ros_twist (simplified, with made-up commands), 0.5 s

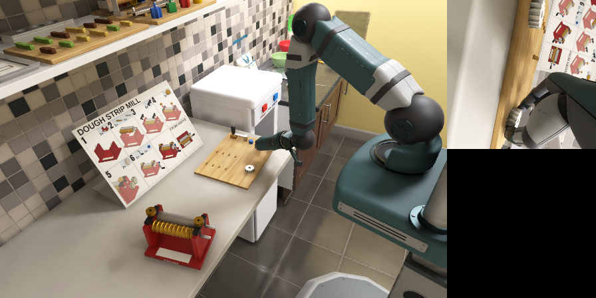R 535 -78 883, 53 -61 -59, 76 65 0, 15, tips 15 25 124, 16 66 125, 7 44 72. Base. Camera -51 699 1585, 59 -55 -59, -72 -69 -8

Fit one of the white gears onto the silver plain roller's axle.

twist: {linear: {x: -0.040, y: 0.104, z: 0.074}, angular: {x: 0.66, y: 0.20, z: -0.23}}
gripper: {position: 0.000}
thumb: {thumb_x: 0.000, thumb_y: 0.008, thumb_z: -0.004}
index: {index_x: 0.002, index_y: -0.007, index_z: -0.003}
middle: {middle_x: 0.000, middle_y: 0.000, middle_z: -0.009}
cmd_vel: {linear: {x: 0.000, y: 0.000}, angular: {z: 0.000}}
